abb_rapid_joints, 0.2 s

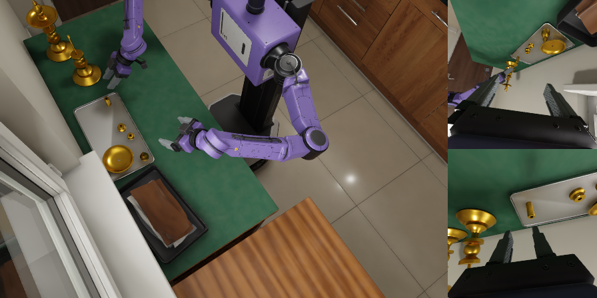R joints 116 41 54 109 41 68 -112, 606 -185 117, 64 -8 -77, 12 99 -1, 41. L joints 78 73 115 105 -35 -72 -23, 534 214 259, 29 -76 -58, 93 36 0, 93. Torso joints 695. Base. Camera 752 721 1335, -28 -30 -91, -83 56 7
T_ROB_R: MoveAbsJ [116.4,41.3,54.0,109.0,41.5,67.7,-112.1], vmax, fine, tool0;
T_ROB_R: g_MoveTo 41.4;
T_ROB_L: MoveAbsJ [78.0,73.1,114.9,105.1,-35.1,-71.7,-22.9], vmax, fine, tool0;
T_ROB_L: g_MoveTo 93.3;
Set_torso [694.6];
Set_base [0.0,0.0,0.0];

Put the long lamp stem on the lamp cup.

T_ROB_R: MoveAbsJ [110.6,36.6,54.5,103.6,39.7,63.0,-109.4], vmax, fine, tool0;
T_ROB_L: MoveAbsJ [78.1,73.1,115.0,105.2,-35.1,-71.7,-22.8], vmax, fine, tool0;
Set_base [0.1,0.0,0.0];
